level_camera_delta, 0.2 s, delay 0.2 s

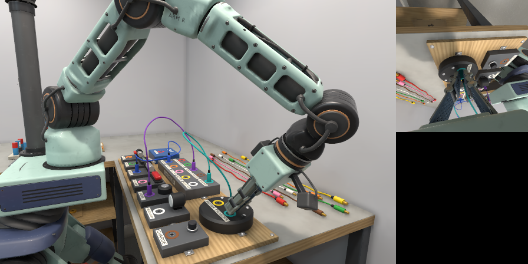R 88 249 489, -41 77 49, -77 0 -63, 11. Base. Camera 309, 0 17 99, 100 -1 0

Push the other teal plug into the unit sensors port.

R500499501500500500516
